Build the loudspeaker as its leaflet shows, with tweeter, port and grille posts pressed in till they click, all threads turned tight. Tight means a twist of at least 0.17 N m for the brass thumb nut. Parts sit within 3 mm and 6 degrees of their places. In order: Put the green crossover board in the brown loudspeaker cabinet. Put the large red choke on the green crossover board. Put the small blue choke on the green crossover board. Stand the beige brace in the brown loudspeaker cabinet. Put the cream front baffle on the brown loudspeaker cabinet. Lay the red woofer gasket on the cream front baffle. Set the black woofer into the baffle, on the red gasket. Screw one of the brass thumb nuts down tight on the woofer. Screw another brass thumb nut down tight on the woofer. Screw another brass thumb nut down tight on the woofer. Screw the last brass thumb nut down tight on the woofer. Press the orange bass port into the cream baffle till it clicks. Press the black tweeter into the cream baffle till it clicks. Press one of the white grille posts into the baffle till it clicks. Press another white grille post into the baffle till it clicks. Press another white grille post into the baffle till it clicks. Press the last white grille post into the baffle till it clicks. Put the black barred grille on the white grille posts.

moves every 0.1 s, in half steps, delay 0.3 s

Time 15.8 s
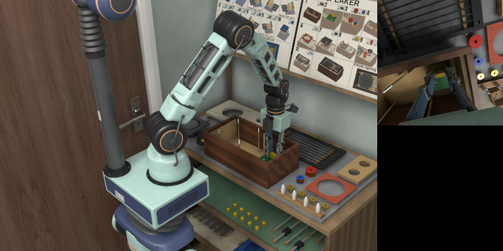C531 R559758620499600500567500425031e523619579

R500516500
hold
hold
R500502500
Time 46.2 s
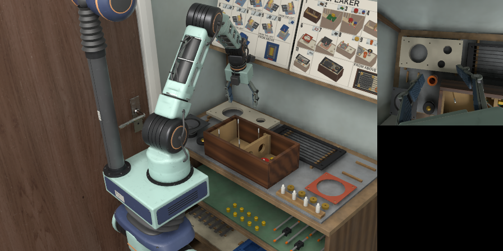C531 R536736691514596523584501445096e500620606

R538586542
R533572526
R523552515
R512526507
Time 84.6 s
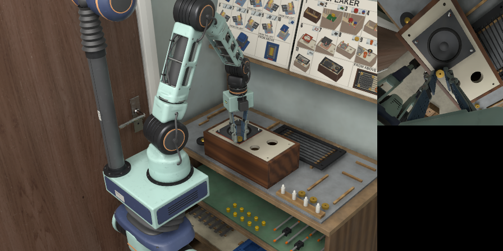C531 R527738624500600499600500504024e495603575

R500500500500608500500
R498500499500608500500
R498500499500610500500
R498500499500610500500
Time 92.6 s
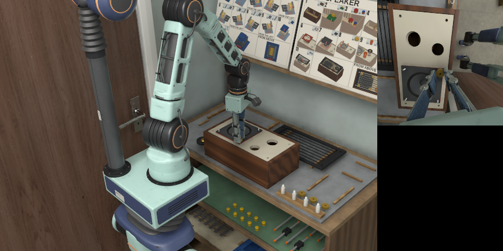C531 R528738624500600499429500430023e487603582

R500500500500572500500
R500500500500542500500
hold
R500500500500502500500
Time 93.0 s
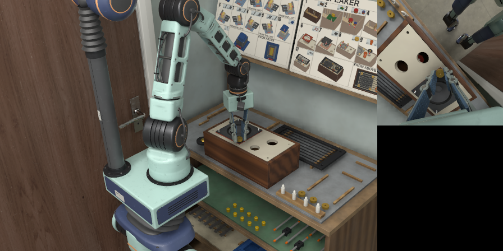C531 R527738624500600499400500490023e484603584

hold
R500500500500500500510
R500500500500500500508
hold
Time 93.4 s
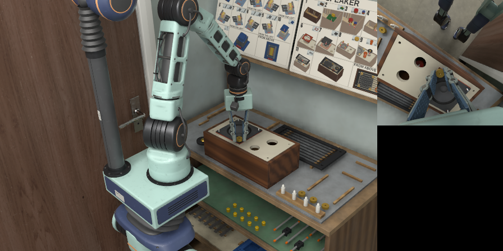C531 R527738624500600499400500497023e484603584

hold
R500500500500494500500
R500500500500470500500
R500500500500440500500
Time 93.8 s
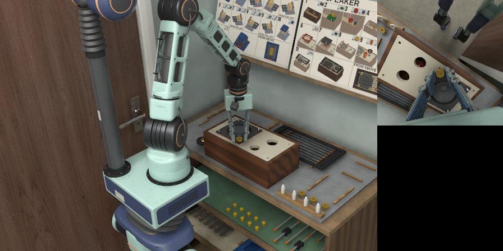C531 R528738624500600499400500497031e484603584

R500500500500414500500
R500500500500398500500
R500500500500392500500
R500500500500390500500
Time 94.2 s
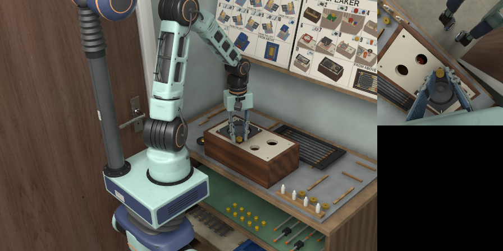C531 R527738624500600499406500467031e486603583

R500500500500390500500
R500500500500388500500
R500498500500390500500
R500498500499388502500
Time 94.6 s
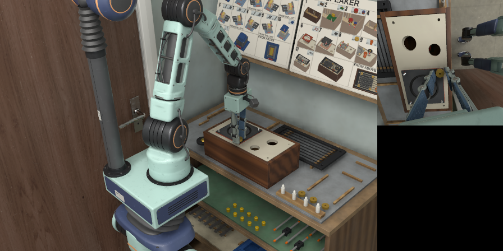C531 R527738624500600499459500409031e488602580

R500500500499390502500
R500502500500388500500
R500500500502390501500
R500500500500390500500
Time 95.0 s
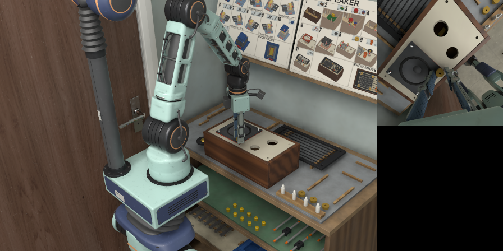C531 R527737624500600499540499408031e491602578

R502500501500392500500e519502485
R500500500500388500500
R501500498500388500500
R498500499500390500500
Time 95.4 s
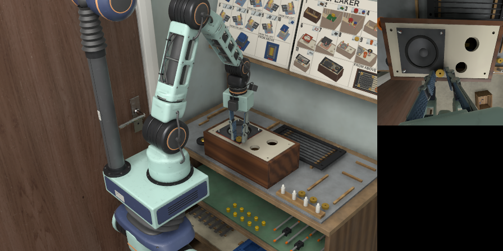C531 R527738624500600499597500476031e494603576

R499500502500388500500
R500500500500388500500
R500500500500390500500
R500500500500388500500
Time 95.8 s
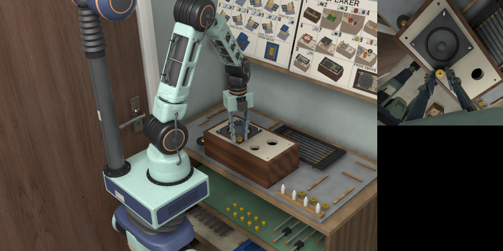C531 R527737624500600500583500556031e497603573

R500500500500390500500
R500500500500390500500
R500500500500388500500
R500500500500392500500
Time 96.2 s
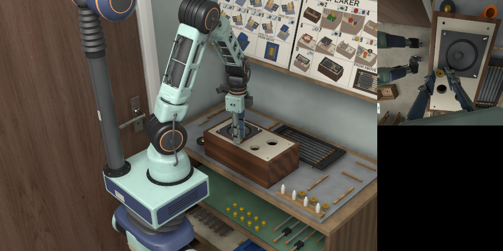C531 R527738624500600500526500597031e501604570

R500500500500406500500
R500500500500430500488
R500500500500488500500
R500500500500546500500
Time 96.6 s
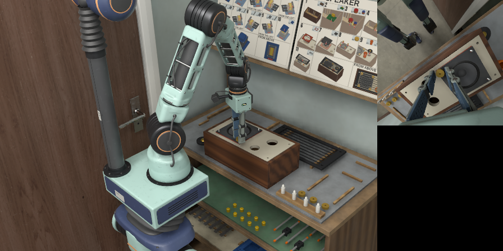C531 R527737624500600499448501585031e505605567

R500500500500584500500
R500500500500602500500
R500500500500610500495
R500500500500610500500
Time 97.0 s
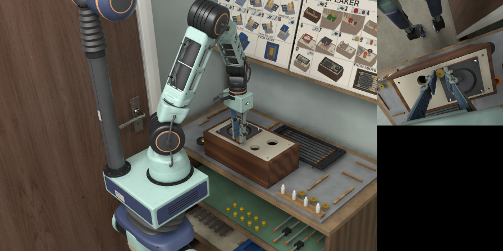C531 R527738624500600499451501587023e504605568

R500500500500612500500
R500500500500610500500
R500500500500612500500
R500500500500610500500
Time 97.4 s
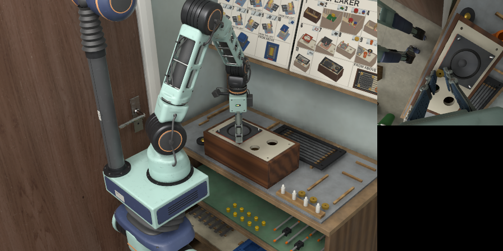C531 R527738624500600500529500596023e500603571

R500500500500610500500
R500500500500610500500
R500500500500610500500
R500500500500610500500
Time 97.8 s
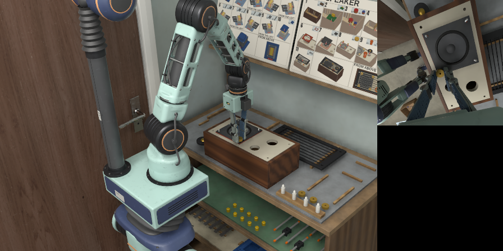C531 R527738624500600500590500543023e496603574

R500500500500612500500
R500500500500612500500
R498500499500610500500
R500500500500610500500
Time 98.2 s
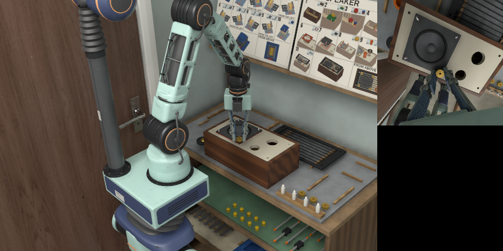C531 R527738624500600500588500453023e493603576

R498500499500612500500
R500500500500612500500
R500500500500612500500
R500500500500610500500
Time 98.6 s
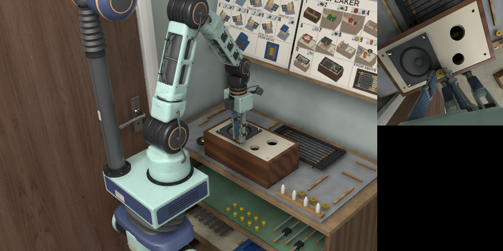C531 R528738624500600500536499407023e490602579

R500500500500612500500
R500500500500612500500
R500500500500610500500
R500500500500606500500
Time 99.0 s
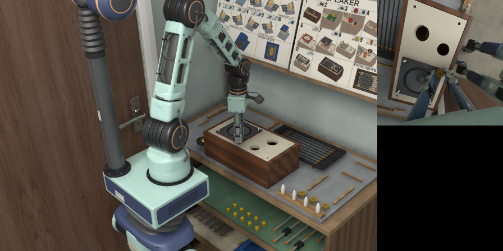C531 R528738624500600499455500411023e488603581

R500500500500594500500
R500500500500576500500
R500500500500544500500
R500500500500516500500
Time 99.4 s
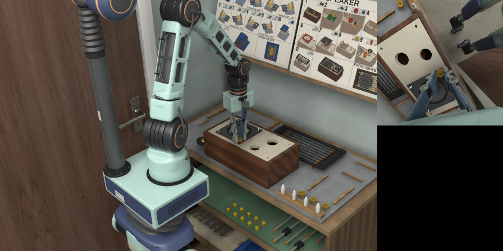C531 R528738624500600499405500470023e485603583

hold
hold
R500500500500500500510
R500500500500500500508
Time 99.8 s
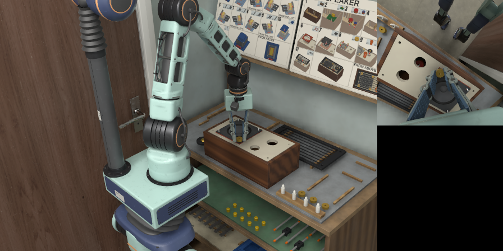C531 R527738624500600499400500497023e484603584

hold
hold
R500500500500482500500
R500500500500454500500
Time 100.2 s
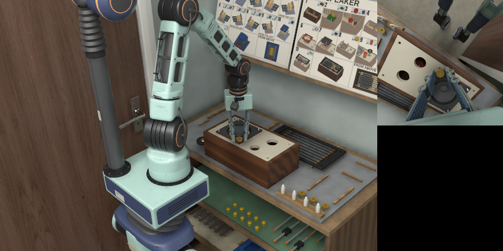C531 R528738624500600499400500497031e484603584

R500500500500426500500
R500500500500406500500
R500500500500394500500
R500500500500390500500
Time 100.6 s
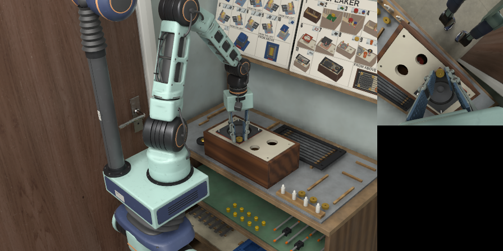C531 R527738624500600499409500458031e485603583

R500500500500390500500
R500500500500388500500
R500500500500388500500
R500498500500390500500
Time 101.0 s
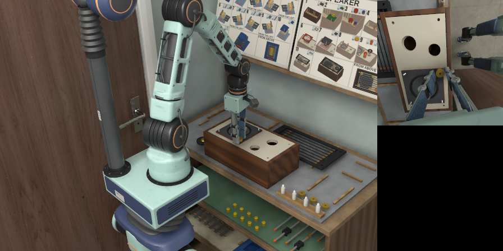C531 R527738624500600499458500409031e488602581

R500498500500388500500
R500500500499390502500
R500502500499390502500
R500500500502392501500
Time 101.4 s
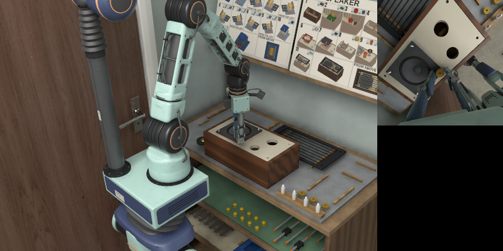C531 R527737624501600500540499408031e490602578

R500500500502390501500
R500500500500390500500
R500500500500388500500
R500500500500390500500
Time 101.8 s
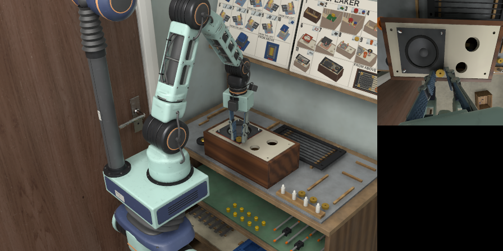C531 R527738624500600500594500466031e493603576

R500500500500390500500
R500500500500390500500
R500500500500388500500e521504483
R500500500500390500500
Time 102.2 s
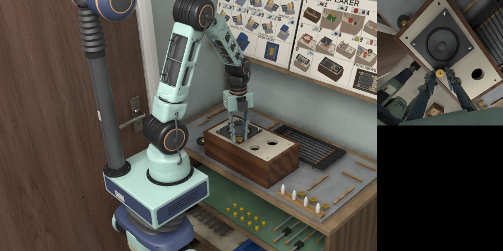C531 R527738624500600499589500546031e496603574

R500500500500390500500
R500500500500390500500
R500500500502390501500
R500500500502390501500
